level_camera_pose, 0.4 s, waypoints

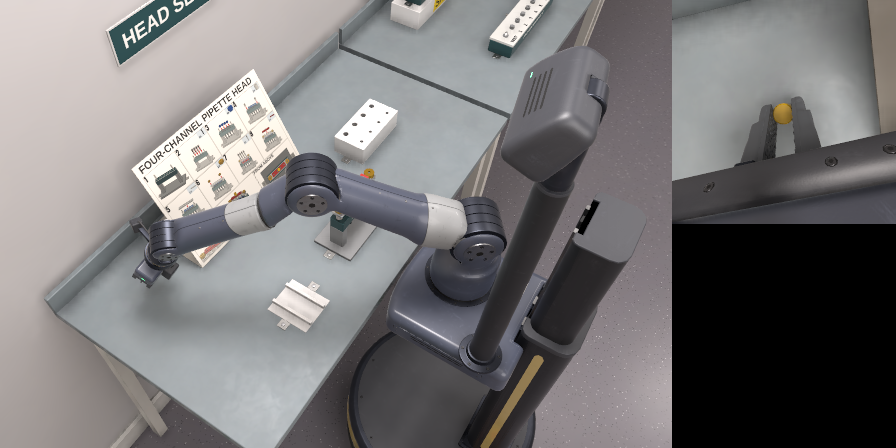R -425 1212 777, -40 89 21, 45 0 89, 18. Base. Camera 1262, 0 79 61, 100 -1 0
R394803444460589521545500589018 B500500500

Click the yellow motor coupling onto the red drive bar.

R422792455473590535579499561000
